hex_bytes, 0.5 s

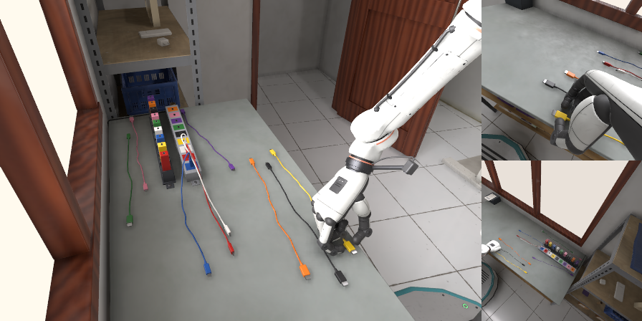R 263 649 501, 27 93 -24, -90 15 -41, 12, tips 24 43 155, 25 90 156, 9 61 105, -14 57 94, -31 56 85. Base. Camera 651, 0 61 80, 100 0 0

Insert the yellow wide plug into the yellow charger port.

800800800800800800FD8801839800812797803800800800800800800800800800800800800
